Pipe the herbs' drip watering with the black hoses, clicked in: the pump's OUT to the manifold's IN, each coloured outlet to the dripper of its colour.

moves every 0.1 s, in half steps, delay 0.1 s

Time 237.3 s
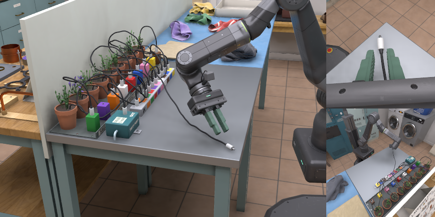C526 R539650512539565435414500448020e589552550

R514516480500498500500
R524532461
R525536459500498500500
R518530474
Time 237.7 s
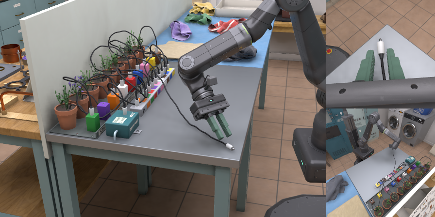C526 R543654507540564435415500447020e589553547

R509520487
R504510498
hold
hold
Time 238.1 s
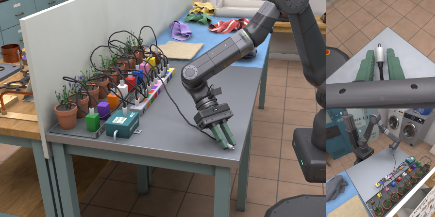C526 R544658504540564435415500447019e587554546

R502502501500500500481
hold
hold
hold
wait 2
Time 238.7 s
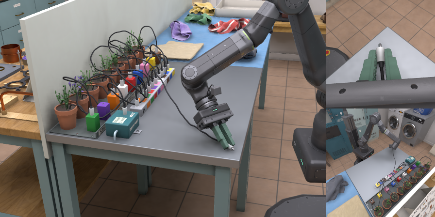C526 R544658504541564435415500447012e587554546

hold
hold
R494462505507496507500
R483426515513494516500
R466420525517490524500
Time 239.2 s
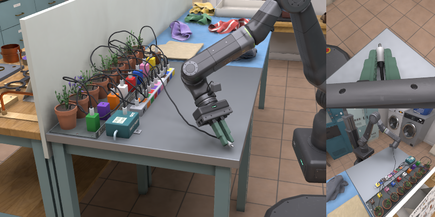C526 R542650506538569439417498445011e593551547

R446438536521488526500
R436448541522488527500
R436448541521488529500
R436450541523488530500
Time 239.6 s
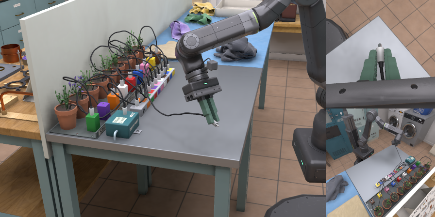C526 R529638514527585454423490437011e598548547

R433452541523488530500
R429458543523488530500
R427462547523488530500
R424466547521488529500
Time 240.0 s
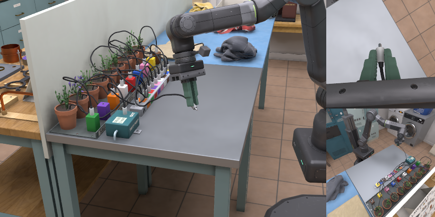C526 R513628523510595472432486428011e597549547

R420470549521488529500
R416478552524488529500
R413482552523488530500
R412484554523488530500
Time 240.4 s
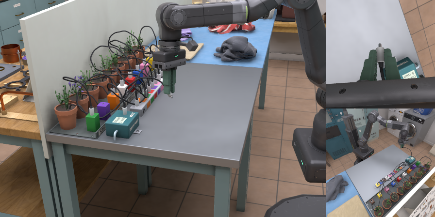C526 R494623534491599488443485419011e591552546

R410486557523488530500
R408488556523488530500
R408490553523488530500
R410498550523488530500
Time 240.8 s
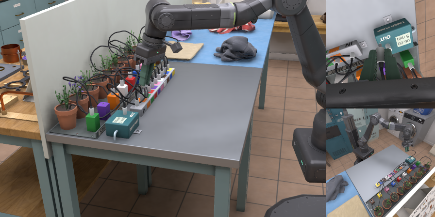C526 R474620546470595503454488412012e584557546

R411508548523488530500
R416524542523488530500
R420538535522488532500
R426552530520488531500
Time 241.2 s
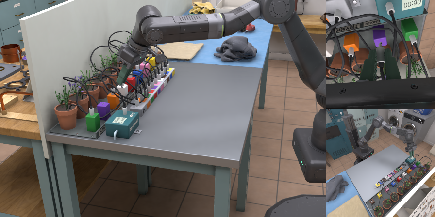C526 R455625555449585515464494407012e576562546

R431560526520488528500
R446558519515492520500
R463546511508494513500
R484524506
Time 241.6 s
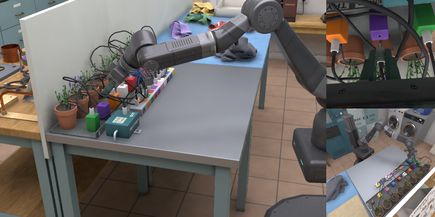C526 R443637559436575520471500404012e569569547

hold
R501498503
R499500502500502500500
hold
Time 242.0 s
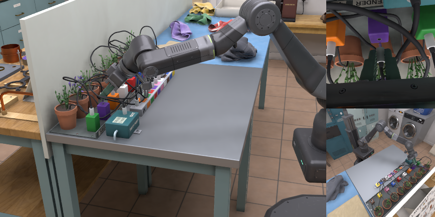C526 R442638559436574520471500404012e569570547

hold
R502498501
hold
R503504502
R503510502
R503514502
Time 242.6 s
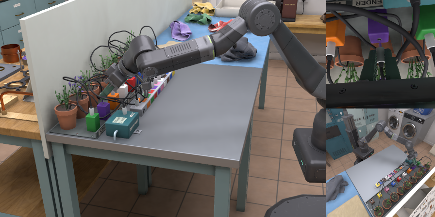C526 R442638559436574520471500404012e568570547

R502516501
R502522501498500496500
R503532499497500493500
R502544501498502492500
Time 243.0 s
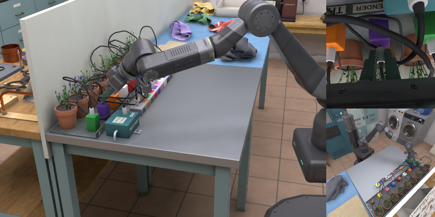C526 R442641559436574519471500404012e567571547

R502552501498502492500
R502548501
R503546502497500491500
R504542501
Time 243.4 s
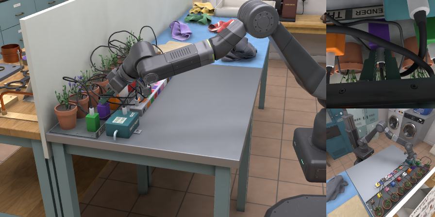C526 R442642559436574520470500404012e567571547

R504536501498500492500
R504514501499500497500
R502496501500500500500
R502490501500500500500
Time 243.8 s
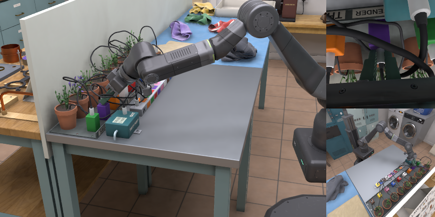C526 R442643559435574520471500404012e567571547

hold
hold
R502490501501500503511
hold
hold
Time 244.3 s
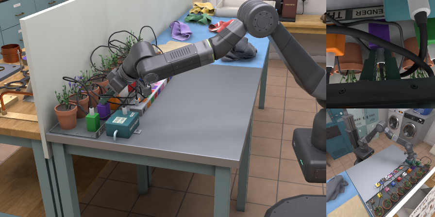C526 R442643559436574520471500404012e568571547

hold
hold
hold
R518484495
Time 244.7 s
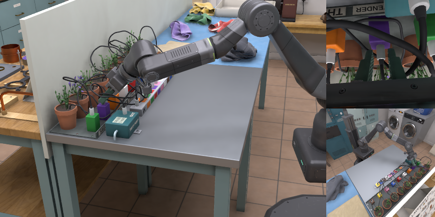C526 R442641559435573520471500404023e568570547

R548450487
R572426479500500500509
R579426477
R576434477500502500517
